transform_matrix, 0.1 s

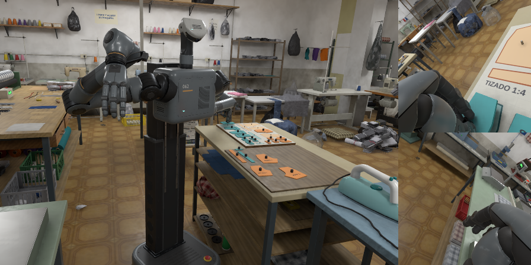R 331 -491 399, 0 0 -100, 82 -57 0, 96, tips 17 -13 122, 29 106 123, 6 107 125, -18 107 121. L -321 746 56, -1 4 -100, 56 -83 -4, 3, tips 17 -36 123, 24 -55 125, 6 -55 124, -14 -43 57. Base. Camera 1131 -904 583, -70 65 -28, 67 74 4
right matrix: 0.572 0.820 0.001 0.331 0.820 -0.572 0.003 -0.491 0.003 -0.001 -1.000 0.399; gripper: 0.096; thumb: 0.017 -0.013 0.122; index: 0.029 0.106 0.123; middle: 0.006 0.107 0.125; ring: -0.018 0.107 0.121
left matrix: 0.828 0.561 -0.009 -0.321 0.561 -0.827 0.042 0.746 0.016 -0.040 -0.999 0.056; gripper: 0.003; thumb: 0.017 -0.036 0.123; index: 0.024 -0.055 0.125; middle: 0.006 -0.055 0.124; ring: -0.014 -0.043 0.057
base: 0.000 0.000 0.000

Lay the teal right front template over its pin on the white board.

right matrix: 0.572 0.820 0.001 0.331 0.820 -0.572 0.003 -0.490 0.002 -0.001 -1.000 0.399
left matrix: 0.832 0.555 -0.001 -0.321 0.554 -0.831 0.046 0.746 0.025 -0.039 -0.999 0.050; gripper: 0.000; thumb: 0.018 -0.045 0.120; index: 0.024 -0.049 0.123; middle: 0.006 -0.052 0.122; ring: -0.013 -0.043 0.057
